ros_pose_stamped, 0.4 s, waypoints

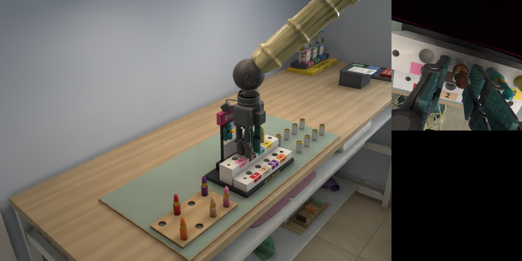R 668 -131 962, 0 -2 -100, 0 -100 2, 30. Base. Camera 82 685 1519, 63 -64 -44, -73 -68 -5
pose: {position: {x: 0.6679, y: -0.1313, z: 0.9622}, orientation: {x: 1.000, y: -0.002, z: -0.002, w: 0.009}}
gripper: {position: 0.0298}
base: {forward: 0.0000, left: 0.0000, turn_left: 0.000}

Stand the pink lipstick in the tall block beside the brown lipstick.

pose: {position: {x: 0.6650, y: -0.1235, z: 1.0251}, orientation: {x: 1.000, y: -0.002, z: -0.003, w: 0.009}}
